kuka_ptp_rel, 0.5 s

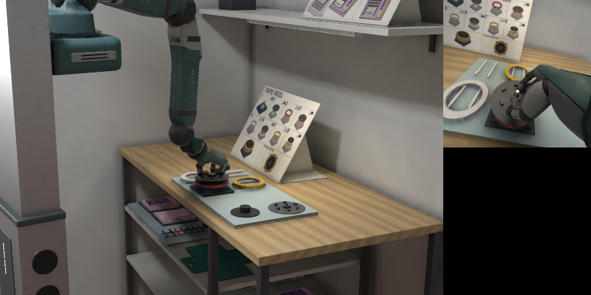R joints -13 92 93 -51 45, 541 144 60, 18 47 -86, 93 -37 -1, 11, tips 18 29 106, 18 64 108, 7 46 62. Torso joints 937. Camera -561 -1610 675, 53 81 -24, 84 -54 0

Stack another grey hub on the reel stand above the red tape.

PTP_REL {A1 0.01, A2 1.59, A3 -1.85, A4 0.26, A5 0.00}
GRIP(0.0)
SET_thumb({thumb_x -0.1, thumb_y 0.2, thumb_z -0.2})
